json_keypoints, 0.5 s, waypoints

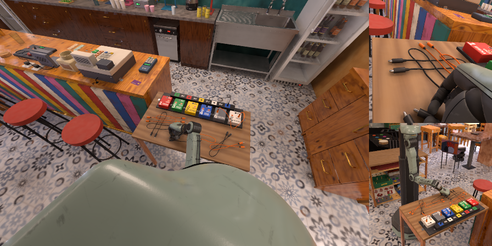R 362 369 1, -31 11 -94, 35 94 0, 0, tips 22 42 128, 25 66 131, 8 54 76, -13 51 68. Base. Head 38 57. Camera 86 43 817, 44 34 -83, 61 -79 0
{"arm": {"points": [399.2, 355.7, 114.0, 358.6, 360.0, 0.7, 365.6, 378.8, 0.7], "thumb": [22.3, 41.7, 128.4], "index": [24.6, 66.3, 131.0], "middle": [8.1, 54.1, 75.9], "ring": [-13.4, 51.5, 67.8]}, "base": [0.0, 0.0, 0.000], "head": [0.655, 0.988]}

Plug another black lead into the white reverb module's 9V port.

{"arm": {"points": [376.9, 362.1, 178.7, 355.3, 360.7, 60.2, 364.0, 378.8, 60.2], "thumb": [23.4, 49.6, 125.1], "index": [25.9, 59.0, 127.0], "middle": [8.1, 54.2, 76.0], "ring": [-13.4, 50.7, 68.1]}, "base": [0.0, 0.0, 0.001], "head": [0.653, 0.988]}
